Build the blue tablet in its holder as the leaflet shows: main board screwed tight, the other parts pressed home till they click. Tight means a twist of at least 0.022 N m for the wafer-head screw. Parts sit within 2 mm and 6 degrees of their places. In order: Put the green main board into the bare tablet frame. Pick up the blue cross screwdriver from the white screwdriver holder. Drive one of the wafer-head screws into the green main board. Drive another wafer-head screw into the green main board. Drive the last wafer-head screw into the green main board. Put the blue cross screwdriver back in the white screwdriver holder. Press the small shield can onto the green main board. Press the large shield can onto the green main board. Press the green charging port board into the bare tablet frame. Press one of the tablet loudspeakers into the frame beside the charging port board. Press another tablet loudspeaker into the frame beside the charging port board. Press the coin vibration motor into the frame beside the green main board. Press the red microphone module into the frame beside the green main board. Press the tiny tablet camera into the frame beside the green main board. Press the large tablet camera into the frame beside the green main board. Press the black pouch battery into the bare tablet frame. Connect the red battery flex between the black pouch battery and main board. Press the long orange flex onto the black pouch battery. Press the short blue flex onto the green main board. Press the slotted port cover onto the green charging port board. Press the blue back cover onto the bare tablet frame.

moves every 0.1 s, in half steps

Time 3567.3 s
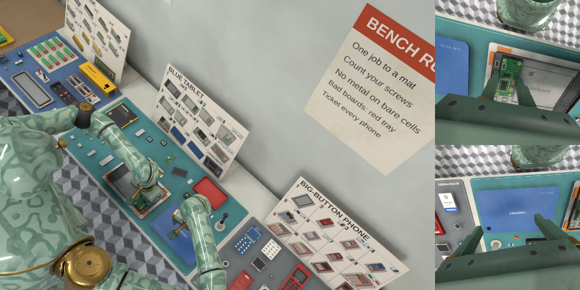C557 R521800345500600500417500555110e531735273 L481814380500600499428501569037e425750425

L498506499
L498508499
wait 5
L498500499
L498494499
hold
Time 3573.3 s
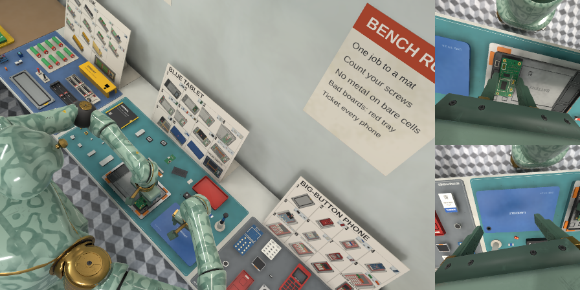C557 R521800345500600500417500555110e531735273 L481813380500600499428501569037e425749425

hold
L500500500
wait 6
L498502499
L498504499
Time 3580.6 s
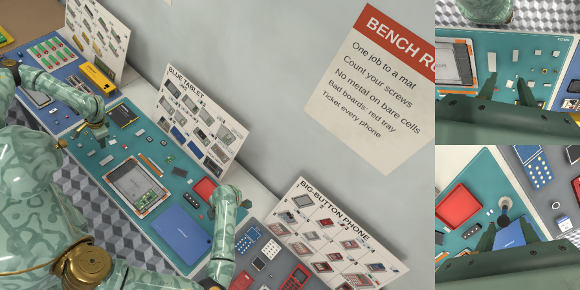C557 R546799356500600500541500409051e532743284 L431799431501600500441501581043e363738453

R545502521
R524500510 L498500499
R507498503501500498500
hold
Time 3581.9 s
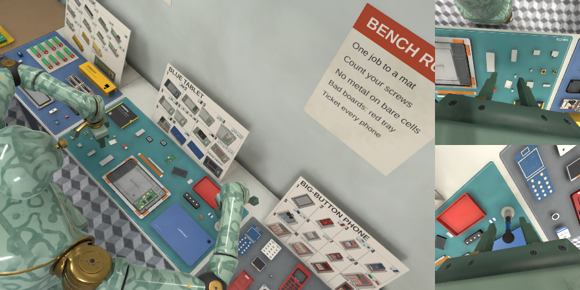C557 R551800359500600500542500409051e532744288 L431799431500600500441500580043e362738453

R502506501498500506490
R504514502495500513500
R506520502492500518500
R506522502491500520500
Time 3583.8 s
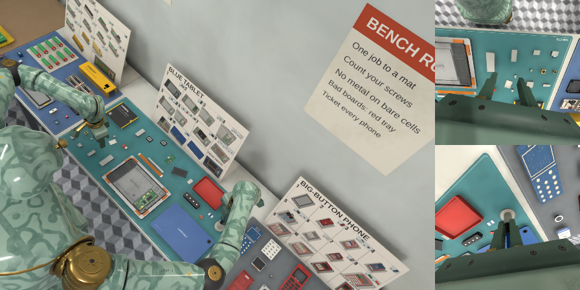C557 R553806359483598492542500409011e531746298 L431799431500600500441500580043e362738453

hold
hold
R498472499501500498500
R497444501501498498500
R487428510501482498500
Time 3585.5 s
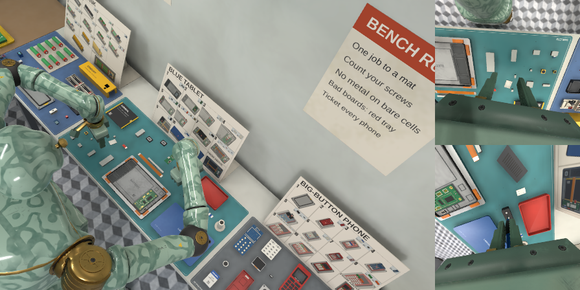C557 R517801388511599487576500565011e521756324 L431799431500600500441500580043e362738453

R497504501
hold
hold
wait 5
R499498497
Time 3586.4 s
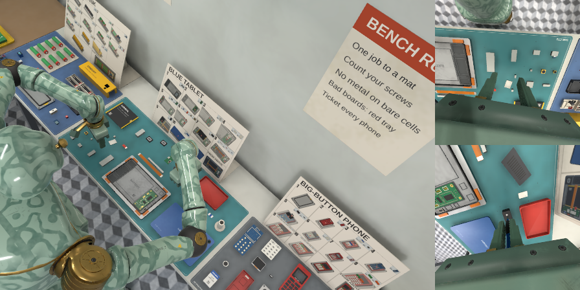C557 R517802389511599488574500568011e521757324 L431799431500600500441500580043e362738453

hold
hold
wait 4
R499502497
R499504497
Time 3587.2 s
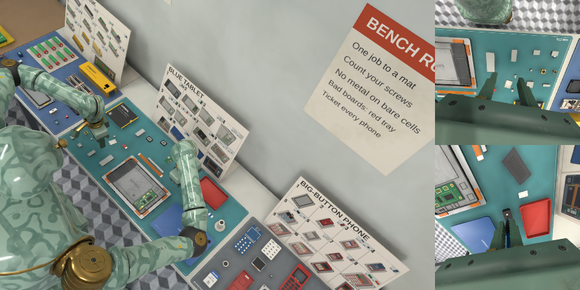C557 R517802388511599488574500568011e521757324 L431799431500600500441500580043e362738453

R499504497
R500504500
hold
hold
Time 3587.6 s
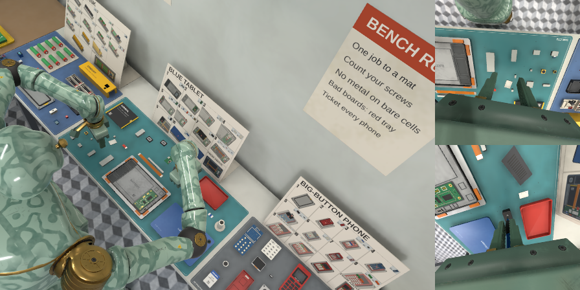C557 R517803388511599488574500568011e520758324 L431799431500600500441500580043e362738453

R498500499
hold
hold
hold
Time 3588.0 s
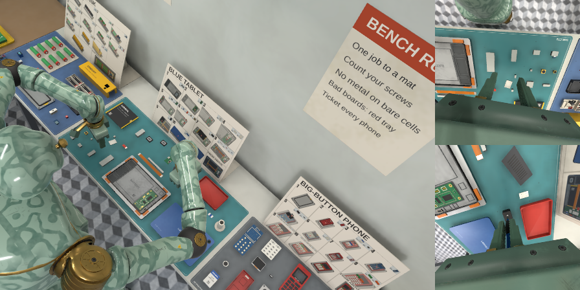C557 R517803388511599488574500568011e520758324 L431799431500600500441500580043e362738453

R498496499
R498494499
R501492498
R498490499502498501500
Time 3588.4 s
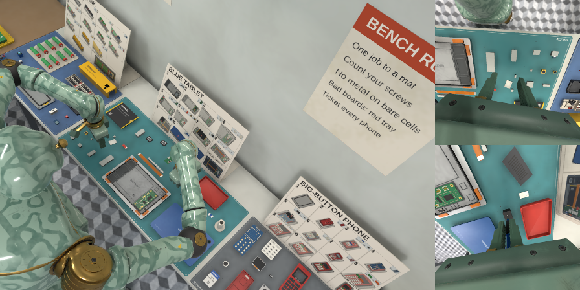C557 R517802388511599488574500568011e521758324 L431799431500600500441500580043e362738453

R484480497502490501500
R464472493500480500500
R430478490498464499500
R401492488497450501500
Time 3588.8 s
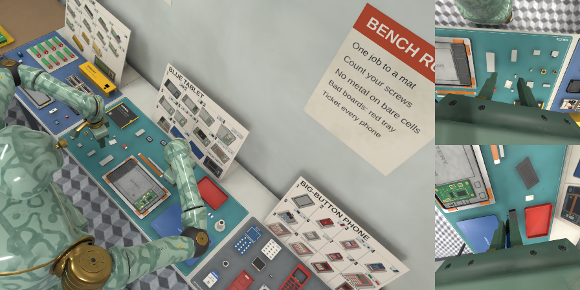C557 R509798387513599490563499578011e522755324 L431799431500600500441500580043e362738453

R389498485499442502500
R395502486499444502500
R426514490499460502500
R459524494497478501500
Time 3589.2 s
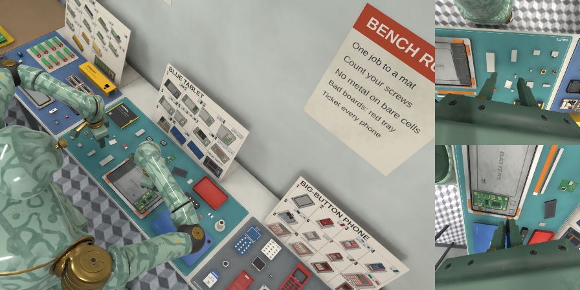C557 R490798385516599495532499595011e519758327 L431799431500600500441500580043e362738453

R484518497
hold
hold
hold
hold
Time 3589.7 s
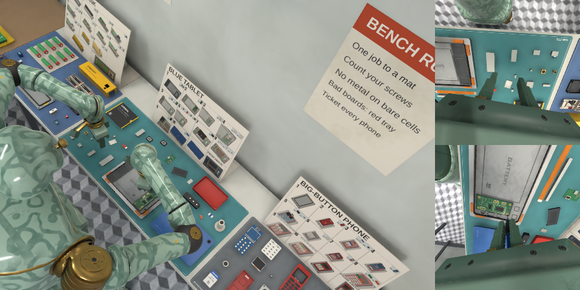C557 R487801384515599495527501596011e517760327 L431799431500600500441500580043e362738453

hold
hold
R498502499
R498506499502500501500
hold
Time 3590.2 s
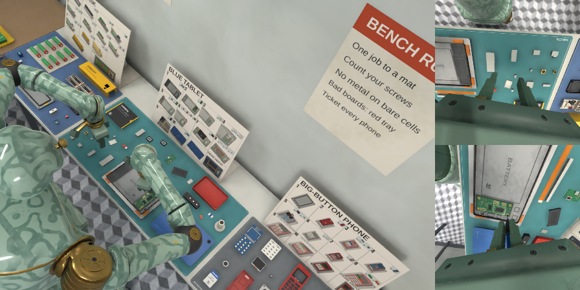C557 R487802384515599496527500596011e517761327 L431799431500600500441500580043e362738453

R498502499
R498502499
hold
R501502498
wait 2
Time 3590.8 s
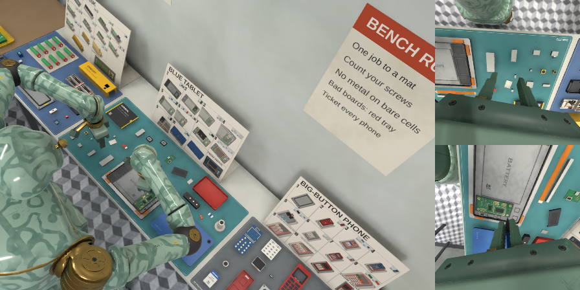C557 R487803384515599496527500596011e517762326 L431799431500600500441500580043e362738453

hold
hold
R502502501500546500500e502488510
R503504503500592500500
R505504504500612500500
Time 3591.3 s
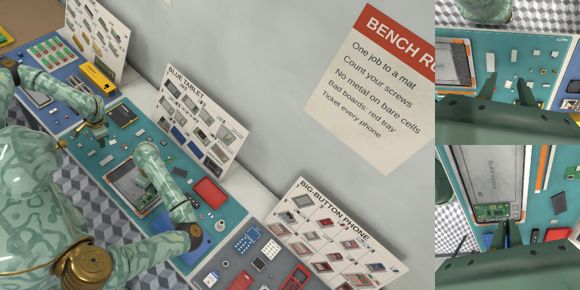C557 R487803385512599490564500577011e518759328 L431799431500600500441500580043e362738453

R505504504500612500500
R507504503500614500500e509474504
R508504501501614498500e510480496
R507504499501614498500e514482488
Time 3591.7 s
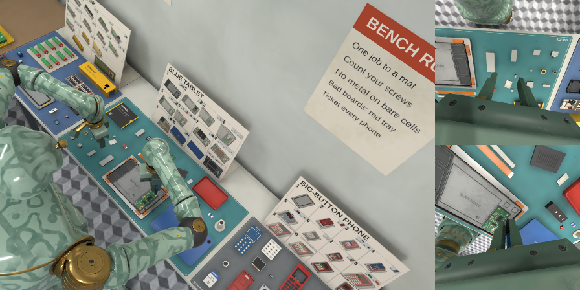C557 R488803386501599484600500506011e520752330 L431799431500600500441500580043e362738453

R508504497501614498500
R508504497501614498500
R507502494501614498500
R505502493502614496500
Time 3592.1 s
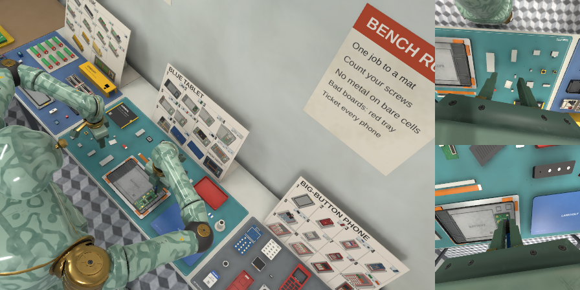C557 R490803385489599490572500431011e524748325 L431800431500600500441500580043e362738453

R503502493502614494500
R501502492502614494500e515494469
R499502493501614494500
R499502493499614493500
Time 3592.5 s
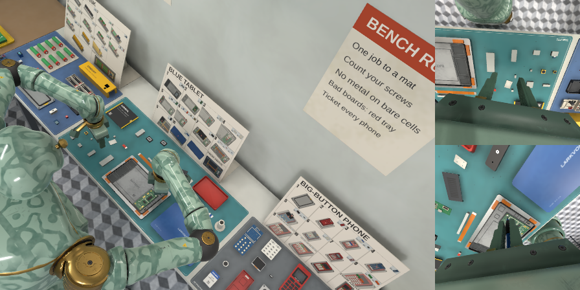C557 R490803384489599500509501400011e527746319 L431799431500600500441500580043e362738453

R498502495498614495500
R497504497498614495500
R495502496495614496500
R496502498495614496500
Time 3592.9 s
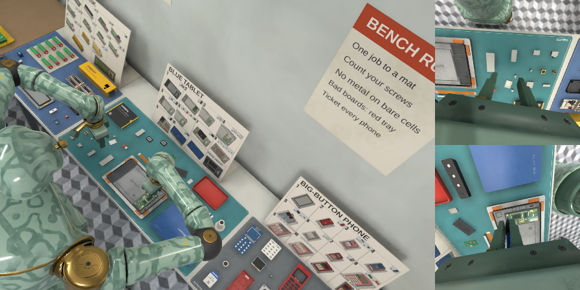C557 R489803383496600505425500434011e529741318 L431799431500600500441500580043e362738453

R496504498494614498500
R497504501494612498500
R497502501494612499500e494482519
R497502501493614501500
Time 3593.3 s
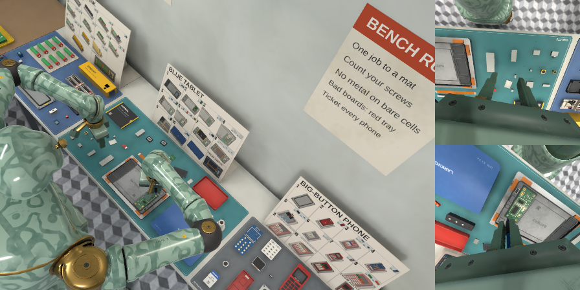C557 R489803384500600502400500510011e528736322 L431799431500600500441500580043e362738453

R499502502495614502500
R500502500497612501500
R498502499499612502500
R498502499500614500500
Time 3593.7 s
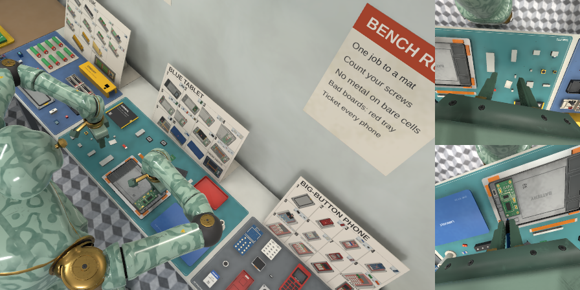C557 R489803384500600500440500580011e528731325 L431799431500600500441500580043e362738453

R498502499500614500500
R500502500500612500500
R500502500500604500500
R500502500500568500500
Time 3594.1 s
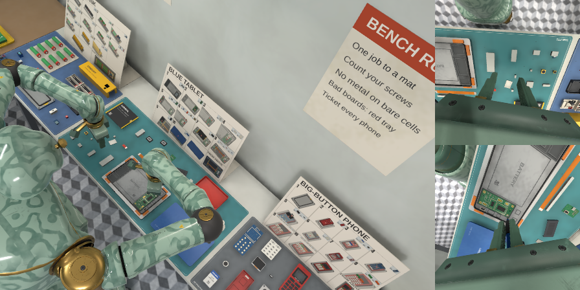C557 R489803384500600500512500599011e527725326 L431799431500600500441500580043e362738453

hold
R500502500500504500500
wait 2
R500496500
R501492498502492501500
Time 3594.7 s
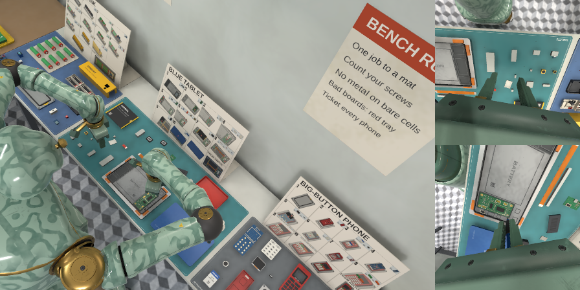C557 R489803384500600500517500599011e527725327 L431799431500600500441500580043e362738453

R501492498502452501500e504514491
R498496499500408500500e503526493
R498500499498386499500
R500500500500384500500
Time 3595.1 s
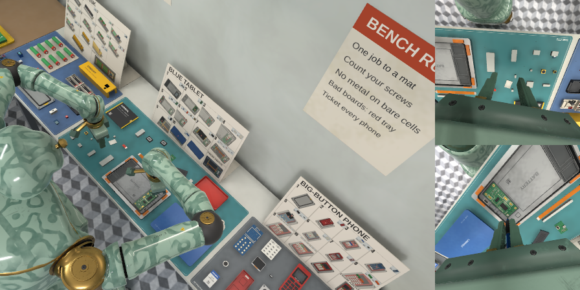C557 R489802384500600500473500596011e527728325 L431799431500600500441500580043e362738453

R500498500500384500500
R501498498500384500500
R501500498501382498500
R500500500501382498500
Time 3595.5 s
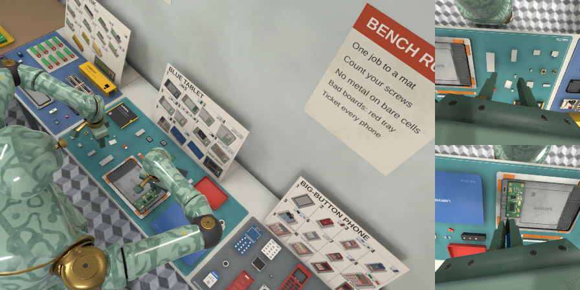C557 R489802384500600500410500543011e528733324 L431799431500600500441500580043e362738453

R498500499500382500500
R498500499500384500500
R499500497500384500500e498530495
R500498500500382500500
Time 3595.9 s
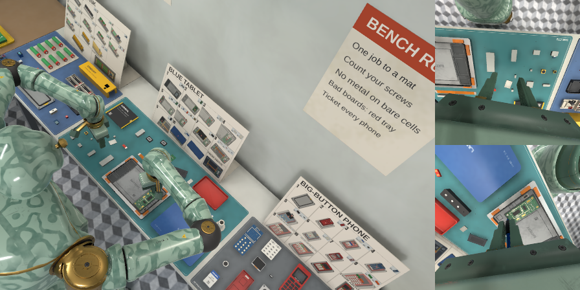C557 R489802384500600500413500451011e527738323 L431799431500600500441500580043e362738453

R500500500501382498500
R500500500501384498500
R498500499500384500500
R500498500500382500500
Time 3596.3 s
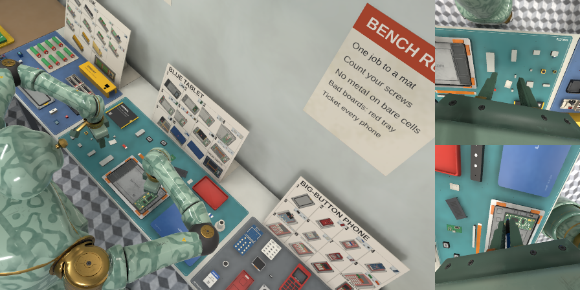C557 R489802384500600500480500402011e527743322 L431799431500600500441500580043e362738453

R500498500500382500500
R500500500501382498500
R498500499501384498500e492532494
R498498499500384500500
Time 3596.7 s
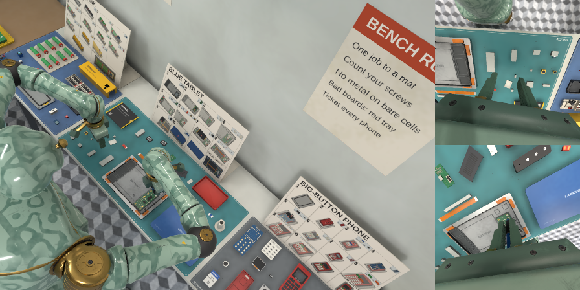C557 R489802384500600500561500421011e526748321 L431799431500600500441500580043e362738453

R498500499500382500500
R500500500500382500500
R500500500500382500500
R501500498500384500500
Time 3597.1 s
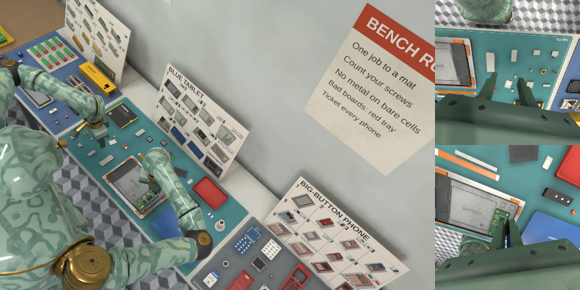C557 R489802384500600500599500484011e524753321 L431799431500600500441500580043e362738453

R499500497500384500500
R498498499500384500500e488530497
R498498499500394500500
R498500499500408500500
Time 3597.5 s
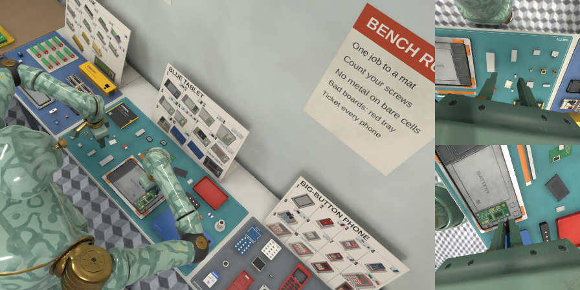C557 R489802384500600500572500569011e522759320 L431799431500600500441500580043e362738453

R500500500500430500500
R500500500500452500500
R500500500500474500500
hold
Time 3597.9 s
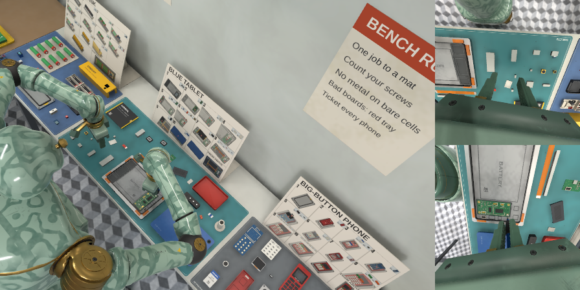C557 R489802384500600500541500591011e520761320 L431799431500600500441500580043e362738453

hold
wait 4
R501500498
R501502498
R499504497
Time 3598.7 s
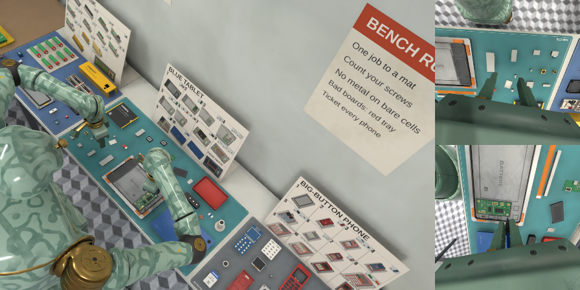C557 R489802384500600500540500591011e520761320 L431799431500600500441500580043e362738453

R498504499
hold
hold
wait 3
R500498500500498500500
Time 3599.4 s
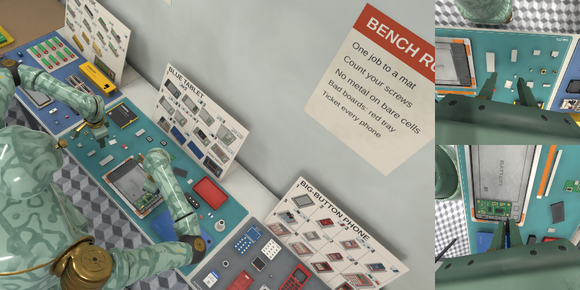C557 R489802384500600500541500591011e520761320 L431799431500600500441500580043e362738453

hold
R499498502500500500500
R498500499
hold
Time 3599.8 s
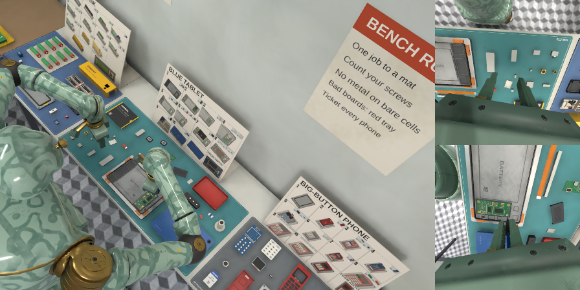C557 R489802384500600500540500592011e520761320 L431799431500600500441500580043e362738453

hold
R500500500
hold
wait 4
R498500499500548500500
